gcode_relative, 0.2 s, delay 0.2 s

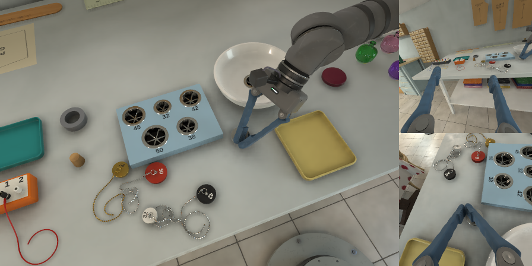R 483 -196 27, 37 51 -78, 82 -58 1, 0. L 489 322 147, 77 -64 -7, -61 -70 -35, 124. Camera 472 110 572, 18 -47 -86, -96 -28 -4

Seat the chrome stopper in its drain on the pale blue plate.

T1 G91 G1 X-4.1 Y2.8 Z1.0
